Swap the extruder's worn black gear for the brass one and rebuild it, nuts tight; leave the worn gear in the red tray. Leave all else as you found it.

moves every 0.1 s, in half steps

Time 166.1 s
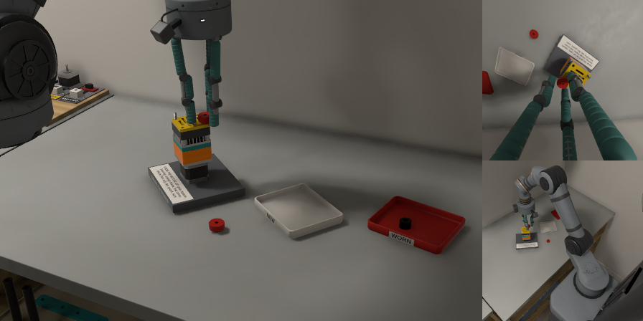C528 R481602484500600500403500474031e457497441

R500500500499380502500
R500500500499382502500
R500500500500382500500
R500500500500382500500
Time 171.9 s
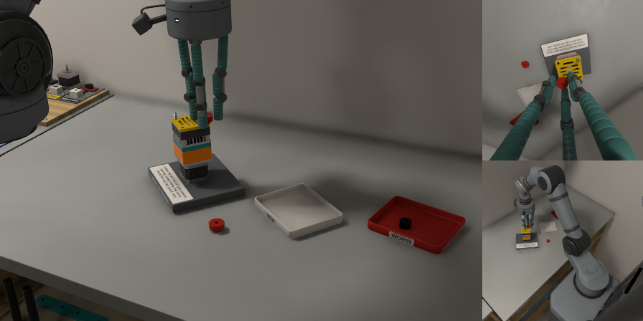C528 R481602484500600500414500552031e456496442

R500500500499390502500
R500500500499390502500
R500500500499390502500
R500500500499388502500
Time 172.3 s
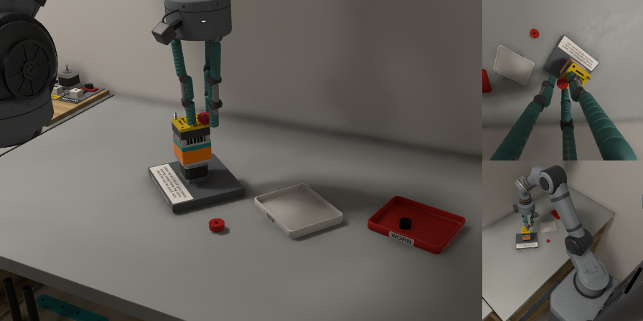C528 R481602484500600500404500472031e457497441

R500500500500388500500
R500500500500390500500
R500500500499390502500
R500500500499390502500
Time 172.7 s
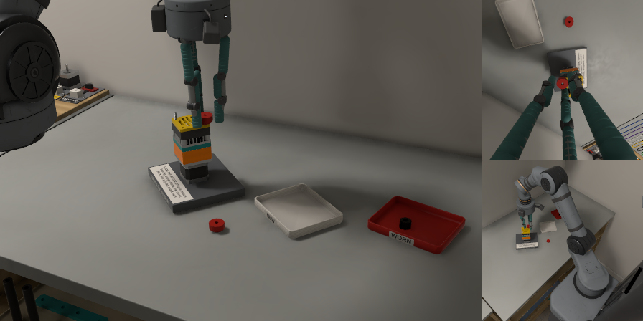C528 R481602484500600500456500410031e458497440

R502500501499390502500
R500500500499390502500
R500500500500396500500
R500500500502434501500
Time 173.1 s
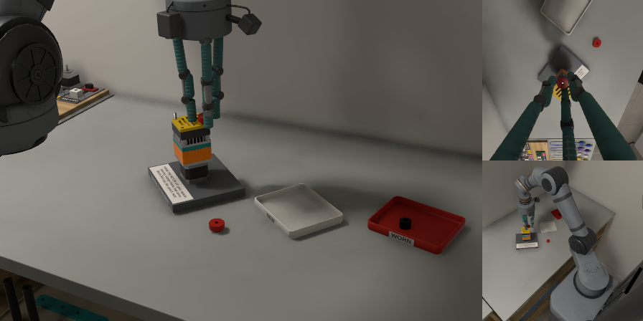C528 R481602484500600500535500406031e458498439

R500500500500486500484
R500500500500548500500
R499500502500594500500e501502498
R500500500501616498500
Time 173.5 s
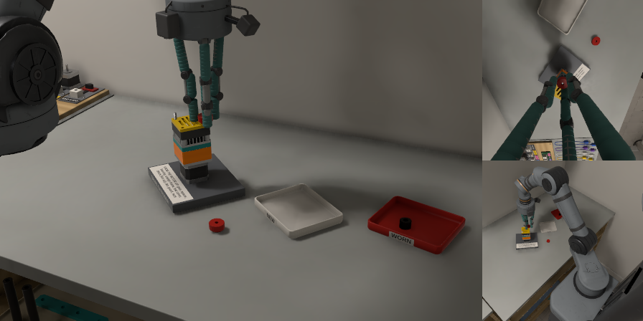C528 R481602484500600500521500402024e458498439

R500500500501620498500
R500500500500620500500
R500500500500620500500
R500500500500618500500
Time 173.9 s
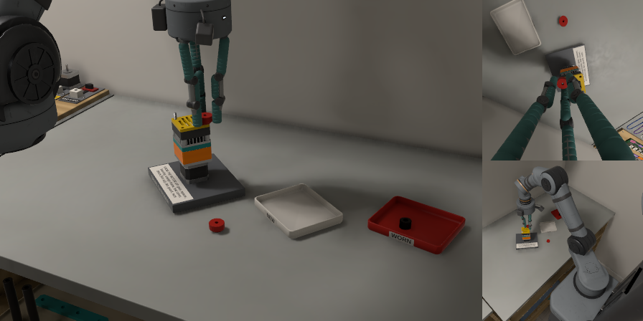C528 R481602484500600500437500423023e458498440

R500500500500618500500
R500500500501620498500
R500500500501620498500
R500500500501618498500
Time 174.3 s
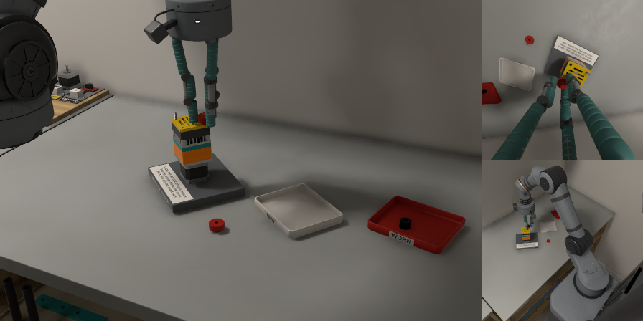C528 R481602484500600500400500501023e457497441

R500500500501618498500
R500500500499620497500
R500500500499620497500
R500500500501618498500
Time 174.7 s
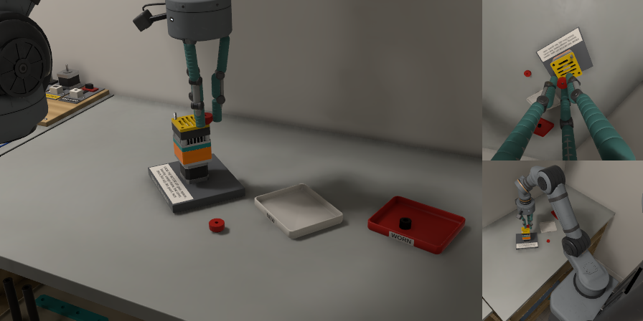C528 R481602484500600500447500585023e455496442

R500500500501618498500
R500500500501620498500
R500500500499620497500
R500500500499620497500
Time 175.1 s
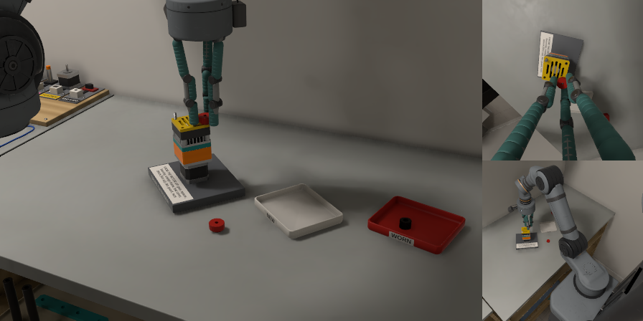C528 R482602484499600500533500594023e454496444

R498500499499618497500
R498500499499618497500
R498500499499620497500e494500505
R498500499499620497500
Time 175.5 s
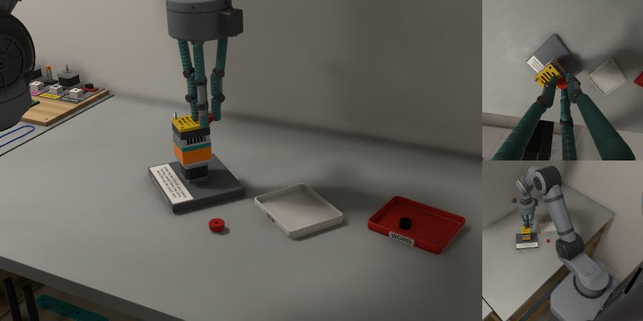C528 R482602484500600501594500533023e452495445

R498500499498618499500
R498500499498618499500
R498500499498612499500
R498500499498570499500
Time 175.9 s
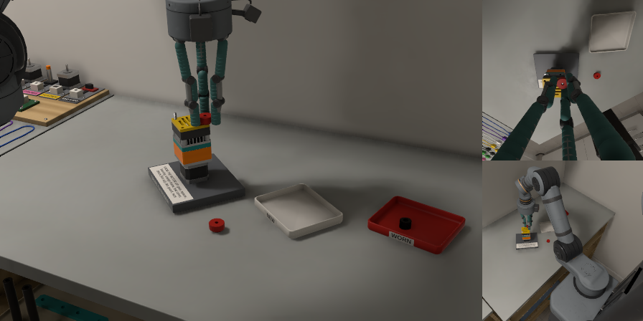C528 R482602484500600501586500449023e450496446

R498500499498526499500
hold
hold
R498500499498452499510
